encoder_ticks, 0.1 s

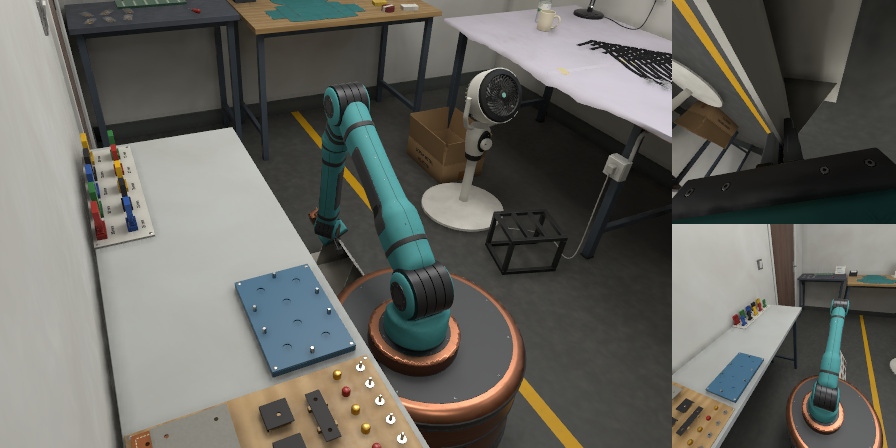R joints 115 54 119 -133 37 124, -332 -626 241, -60 -27 -75, 79 -36 -50, 3. Base. Camera 1007 482 1632, -61 -51 -60, -66 75 4
3351,2666,3401,530,2466,3456,3,0,0,2048

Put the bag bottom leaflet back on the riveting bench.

3352,2658,3404,534,2462,3451,0,0,0,2048
